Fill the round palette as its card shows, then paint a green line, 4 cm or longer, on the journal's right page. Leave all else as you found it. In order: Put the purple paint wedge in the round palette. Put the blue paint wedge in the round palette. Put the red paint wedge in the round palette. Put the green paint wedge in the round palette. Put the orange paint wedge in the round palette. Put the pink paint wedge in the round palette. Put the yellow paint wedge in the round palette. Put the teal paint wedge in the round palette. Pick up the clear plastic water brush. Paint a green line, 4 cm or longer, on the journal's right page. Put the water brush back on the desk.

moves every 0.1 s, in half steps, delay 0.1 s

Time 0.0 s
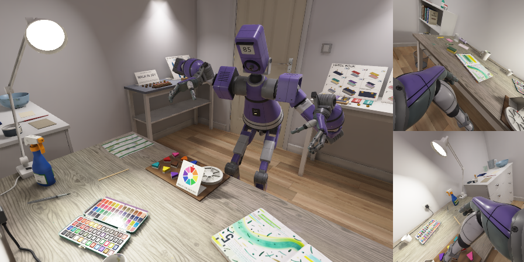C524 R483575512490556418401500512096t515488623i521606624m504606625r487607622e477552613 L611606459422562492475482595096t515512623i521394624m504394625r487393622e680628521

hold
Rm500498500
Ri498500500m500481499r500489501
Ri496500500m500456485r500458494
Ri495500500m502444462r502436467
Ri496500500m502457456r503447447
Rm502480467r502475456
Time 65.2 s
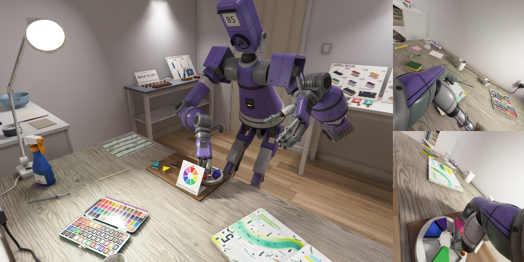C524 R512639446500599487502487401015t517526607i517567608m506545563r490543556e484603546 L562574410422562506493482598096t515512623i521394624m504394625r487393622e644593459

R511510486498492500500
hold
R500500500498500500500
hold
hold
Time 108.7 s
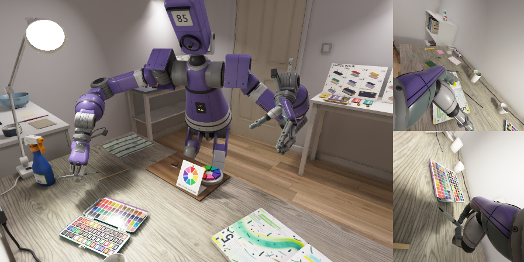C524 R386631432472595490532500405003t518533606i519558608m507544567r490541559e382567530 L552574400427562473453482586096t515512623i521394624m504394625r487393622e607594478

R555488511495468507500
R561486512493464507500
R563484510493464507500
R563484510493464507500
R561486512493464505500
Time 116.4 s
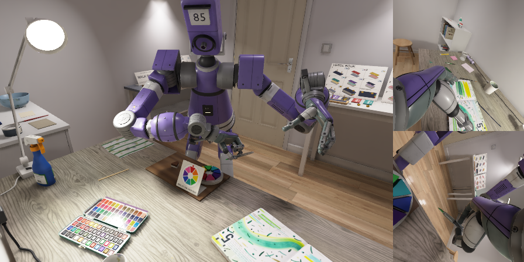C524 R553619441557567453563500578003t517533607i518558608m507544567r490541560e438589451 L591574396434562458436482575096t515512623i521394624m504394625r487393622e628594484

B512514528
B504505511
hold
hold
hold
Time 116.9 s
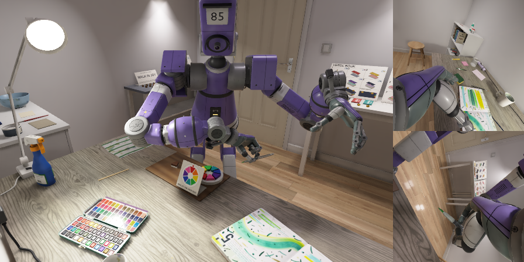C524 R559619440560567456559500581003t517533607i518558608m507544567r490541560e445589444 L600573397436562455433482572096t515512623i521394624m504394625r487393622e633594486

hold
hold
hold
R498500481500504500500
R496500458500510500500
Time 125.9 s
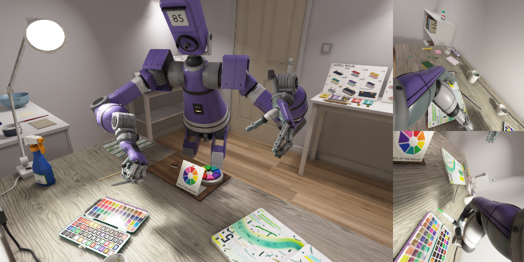C524 R439618403469583453581498442003t517533607i519558608m507544565r490542558e391582499 L548574395427562473453482587096t515512623i521394624m504394625r487393622e603594473

R407518547512528492500m500500501
R403520549512528492500m500500502r500499502
R408518545510528492500t501503498
R410518544510528492500
R414518543510528492500
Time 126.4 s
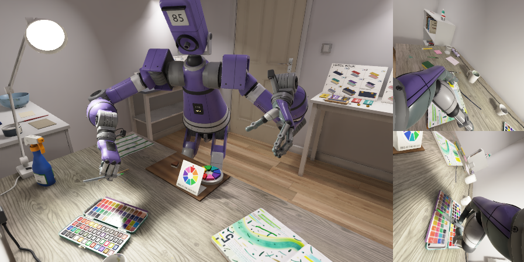C524 R411624418466590472561498421003t517533607i518558608m507544567r490541560e383577516 L548574395427562473453482587096t515512623i521394624m504394625r487393622e603594473

R421520540510528492500
R428520535508526491500
R435518532506524491500
R437518531506524491500
R439518531505524493500
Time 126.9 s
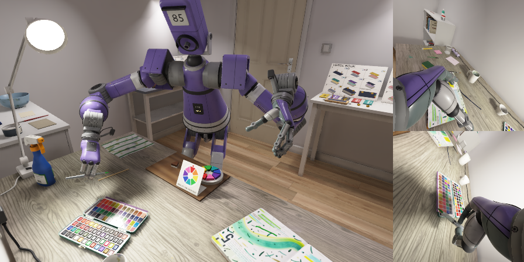C524 R392629428469594486540500408003t517533607i518558608m507544567r490541560e380572526 L548574395427562473453482587096t515512623i521394624m504394625r487393622e603594473

R448516525503520493500
R459512521503516494500
R475506512503508496500
hold
R498500500
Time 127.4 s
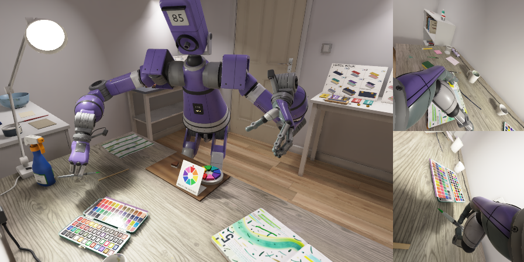C524 R385631431472596491531500405003t517533607i518558608m507544567r490541560e379570530 L548574395427562473453482587096t515512623i521394624m504394625r487393622e603594473

hold
R498502500
R485510495500502500500
R468522488
R455530481500500498500e504508480
R447534478
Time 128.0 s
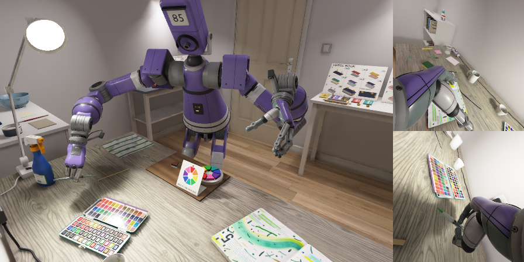C524 R377637429472596491531500405003t517533607i518558608m507544567r490541560e380572528 L548574395427562473453482587096t515512623i521394624m504394625r487393622e603593473

R443536477
R447538480500500498500
R454536483i501496498
R466536487t500504498m500500499r500501499
R477534492i501495497
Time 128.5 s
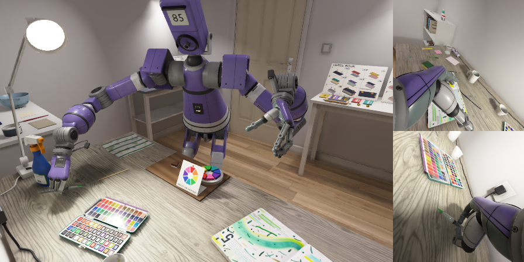C524 R366646424474596492531500405002t517533607i519558608m507544567r490541560e383577520 L548574395427562473453482587096t515512623i521394624m504394625r487393622e603593473

R489530496i501496498m500500498r500501498
R496520499t500503499r500500499
R500512500t500502499m499500500r500500501
Ri500497499m499500502
hold
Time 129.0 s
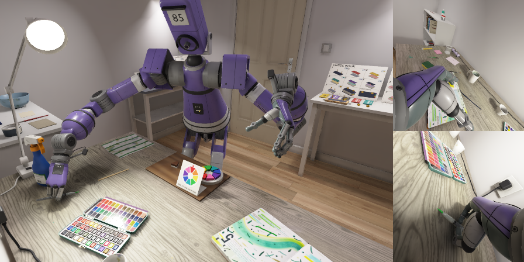C524 R364651424473596491531500405003t517533607i519558608m506544567r490542559e384580518 L548574395427562473453482587096t515512623i521394624m504394625r487393622e603593473

Rr500499501
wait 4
R500500498
hold
hold
hold
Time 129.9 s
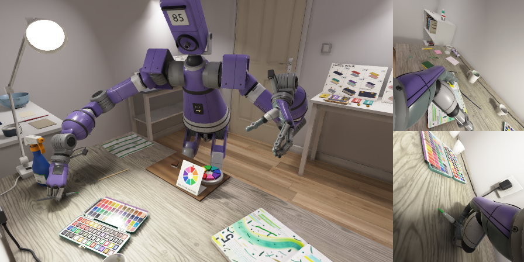C524 R364651423473596492531500405003t517533607i518558608m506544567r490541560e384580517 L548574395427562473453482587096t515512623i521394624m504394625r487393622e603593473

Rt500501499i500498499
Rt499500500i500499500
R500502500t500499500i500501500
Rt500498500i500502500
Rt501497501i500503500
R500500500t500496501i499503500
R502490500t500492501i499511500m500500502r500500502
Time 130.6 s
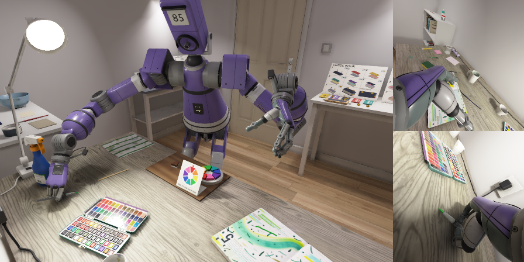C524 R365651423473596491531500405007t517530607i518561608m506544567r490541560e384580517 L548574395427562473453482587096t515512623i521394624m504394625r487393622e603593473

R502480502t499487500i498516499r500499504
R506468503t498486502i498517501m500501503r500499505
R511460504t499490501m500499505
R525452509t499495500i499505501
R538444515t500499499r500500501
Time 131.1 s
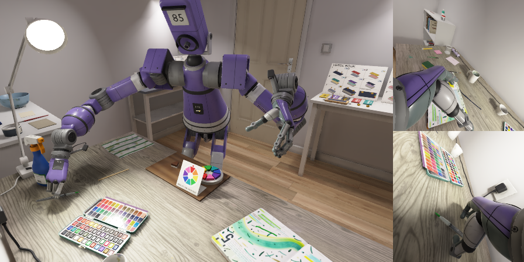C524 R368642424473596491531500405032t516514609i516579609m506543573r490540565e382576521 L548574395427562473453482587096t515512623i521394624m504394625r487393622e603593473

R553440522m500500501
R561440524498500502500
R566438527495500505500
R564436529494500511500
R561436530491500515500
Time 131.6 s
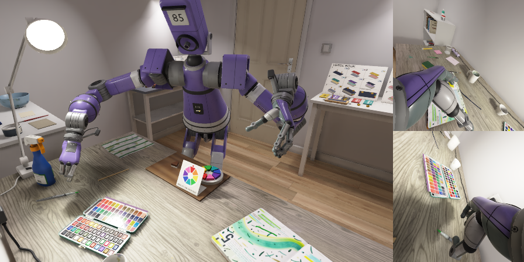C524 R383624431468594488531498405032t516515608i515580609m506543574r490540566e378567532 L548574395427562473453482587096t515512623i521394624m504394625r487393622e603593473

R556440529489500516500
R543452522489500514500
R530468514492500509500
R515486507497500504500
hold
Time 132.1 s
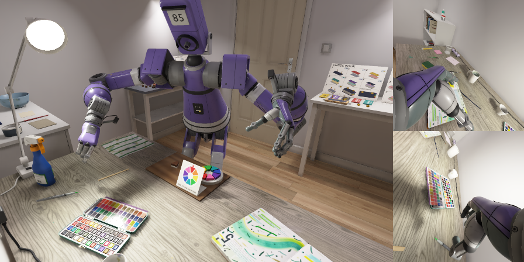C524 R393613436458589481531494405032t516515608i515580609m506543574r490540566e378562537 L548574395427562473453482587096t515512623i521394624m504394625r487393622e603593473

R500500500500500500500
hold
hold
hold
hold
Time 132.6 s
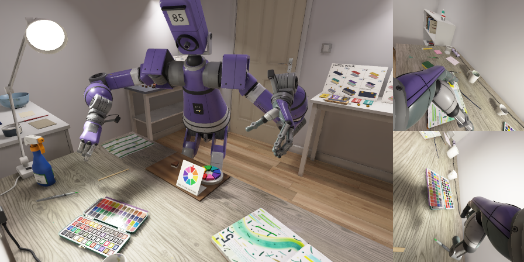C524 R393613436458589481531494405032t516515608i515580609m506543574r490540566e378562537 L548574395427562473453482587096t515512623i521394624m504394625r487393622e603593473

hold
hold
hold
hold
hold
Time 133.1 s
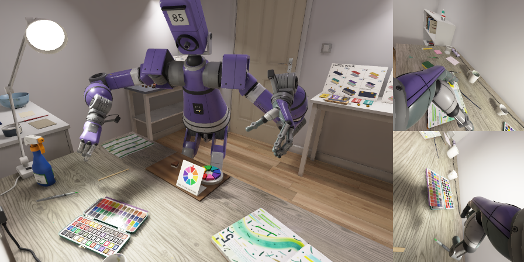C524 R393613436458589481531494405032t516515608i515580609m506543574r490540566e378562537 L548574395427562473453482587096t515512623i521394624m504394625r487393622e603593473

done
